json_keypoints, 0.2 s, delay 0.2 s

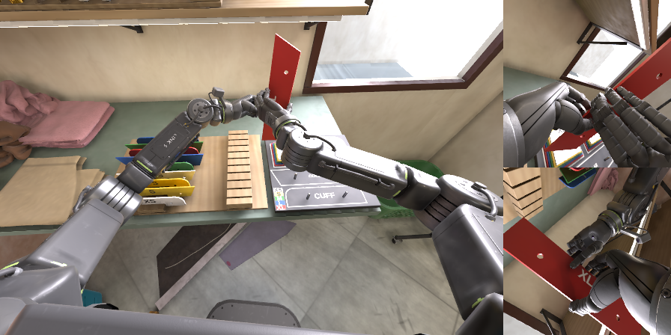R 614 -28 270, 96 -28 -5, 28 96 3, 58, tips 13 4 105, 18 74 106, 3 75 105, -11 74 102, -23 69 93. L 627 -9 237, -17 -97 -17, -99 16 5, 6, tips 12 -29 105, 21 -47 106, 3 -49 106, -8 -36 47, -18 -35 43. Base. Head 4 51. Camera 131 6 582, 62 5 -78, 8 -100 0
{"right": {"points": [498.6, 5.7, 276.3, 602.9, -64.9, 269.0, 624.6, 9.7, 271.4], "thumb": [13.2, 4.2, 104.7], "index": [17.9, 74.5, 105.5], "middle": [3.4, 74.6, 105.4], "ring": [-10.6, 74.4, 102.3], "little": [-22.5, 69.4, 93.2]}, "left": {"points": [646.9, 107.3, 257.9, 613.9, -7.0, 237.6, 639.2, -11.3, 236.4], "thumb": [11.6, -29.5, 104.6], "index": [21.1, -47.0, 105.8], "middle": [2.9, -48.6, 105.6], "ring": [-8.4, -36.1, 46.9], "little": [-18.4, -34.7, 42.8]}, "base": [0.0, 0.0, 0.000], "head": [0.076, 0.890]}

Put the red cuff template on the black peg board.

{"right": {"points": [498.5, 4.3, 276.3, 604.9, -59.1, 268.8, 622.4, 1.4, 270.9], "thumb": [13.0, 17.2, 103.9], "index": [17.8, 68.0, 105.6], "middle": [3.3, 71.6, 105.3], "ring": [-10.6, 72.7, 102.3], "little": [-22.9, 72.0, 91.7]}, "left": {"points": [657.5, 169.1, 267.2, 621.5, 56.5, 240.3, 655.4, 51.3, 238.6], "thumb": [12.7, -25.7, 104.6], "index": [20.7, -52.6, 105.9], "middle": [4.9, -52.3, 105.6], "ring": [-8.3, -34.6, 53.1], "little": [-17.4, -32.7, 48.0]}, "base": [0.0, -0.1, 0.000], "head": [0.078, 0.890]}
